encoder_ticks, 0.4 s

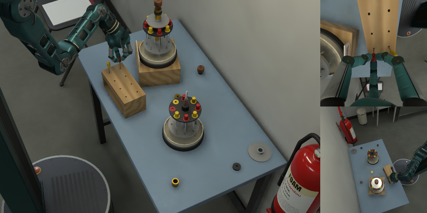R joints -46 11 91 -37 -85 -116, 400 235 165, 0 0 -100, -93 36 0, 8, tips 0 -13 151, 11 7 152, -10 6 151. Torso joints 818. Base. Camera 226 -1071 1503, 16 60 -79, 97 -25 1
1526,2177,3083,1632,1076,732,8,0,-13,151,11,7,152,-10,6,151,818,0,0,2048

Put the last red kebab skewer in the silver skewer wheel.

1528,2193,3203,1632,969,650,24,0,13,134,-20,-12,125,22,-12,125,818,0,0,2048
